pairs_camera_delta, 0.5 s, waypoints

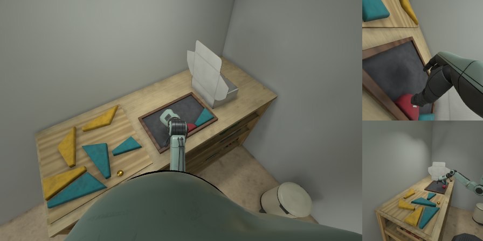R -46 18 924, 29 21 93, -68 -64 35, 61, tips 20 2 149, 19 110 150, 8 52 89, -13 48 80. Base. Camera 857, 0 -58 -82

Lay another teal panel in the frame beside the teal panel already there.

position x=-164 y=+100 z=-69 rotation rx=+0.2 ry=+4.3 rz=+1.6 grip=+1 thumb thumb_x=+0 thumb_y=-1 thumb_z=+0 index index_x=+0 index_y=+0 index_z=+0 middle middle_x=+0 middle_y=+0 middle_z=+0 ring ring_x=+0 ring_y=+0 ring_z=+0
